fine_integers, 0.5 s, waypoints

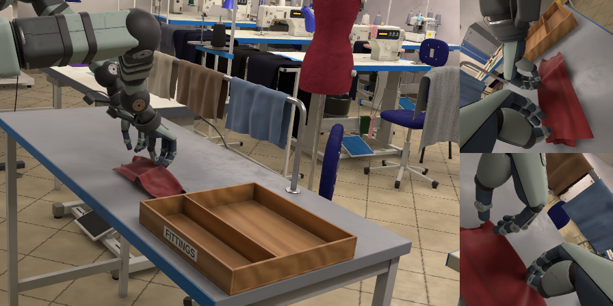R 564 -29 871, -1 0 -100, 98 19 -1, 0, tips 13 37 102, 17 48 104, 4 47 105, -11 44 102. L 547 70 883, -1 0 -100, -49 87 0, 11, tips 13 -28 104, 18 -51 105, 3 -51 105, -10 -51 102. Base. Camera -175 -1245 1354, 59 75 -30, 80 -60 9
56406,-2901,87091,-19935,-24223,57,0,1280,3663,10221,1709,4784,10435,354,4742,10459,-1054,4407,10182,54720,7027,88333,7865,-30340,31,1063,1254,-2788,10428,1770,-5122,10517,338,-5100,10523,-1035,-5142,10225,0,0,0

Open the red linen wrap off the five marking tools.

55754,-2885,86933,-20812,-23878,-365,0,1326,3901,10117,1770,4559,10382,356,4740,10428,-1055,4458,10183,54717,7027,88335,7864,-30340,31,1082,1262,-2754,10437,1768,-5063,10521,339,-5092,10525,-1037,-5174,10228,5,16,1
